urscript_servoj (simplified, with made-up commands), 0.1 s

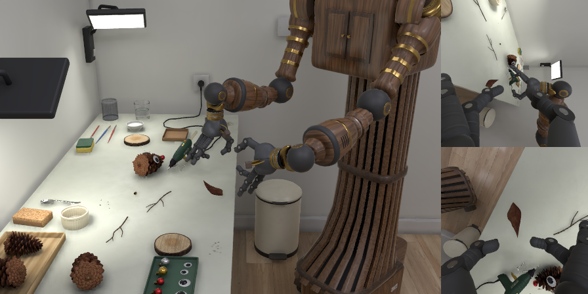R joints 21 -1 84 -1 -105 10, 564 -230 140, 0 -1 -100, 99 -17 0, 47, tips 0 -33 129, 23 103 129, 0 32 131, -23 99 132. L joints 41 -1 42 72 -84 74, 675 7 242, 5 -95 -31, -15 -31 94, 37, tips 0 29 145, 23 -102 129, 0 -27 147, -23 -102 129. Torso joints 878. Camera 1637 986 860, -62 -68 -39, -74 67 0
right: servoj([0.3594, -0.0196, 1.4709, -0.0257, -1.8304, 0.1701])
right: rq_move(159)
right: set_thumb([0.000, -0.033, 0.129])
right: set_index([0.023, 0.103, 0.129])
right: set_middle([0.000, 0.032, 0.131])
right: set_ring([-0.023, 0.099, 0.132])
left: servoj([0.7139, -0.0123, 0.7261, 1.2569, -1.4730, 1.2935])
left: rq_move(179)
left: set_thumb([0.000, 0.029, 0.145])
left: set_index([0.023, -0.102, 0.129])
left: set_middle([0.000, -0.027, 0.147])
left: set_ring([-0.023, -0.102, 0.129])
set_torso([0.878])

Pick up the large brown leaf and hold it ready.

right: servoj([0.3592, -0.0218, 1.4820, -0.0281, -1.8407, 0.1699])
right: rq_move(158)
right: set_ring([-0.023, 0.103, 0.129])
left: servoj([0.7109, -0.0124, 0.7437, 1.2557, -1.4771, 1.3054])
left: set_thumb([0.000, 0.028, 0.145])
set_torso([0.852])
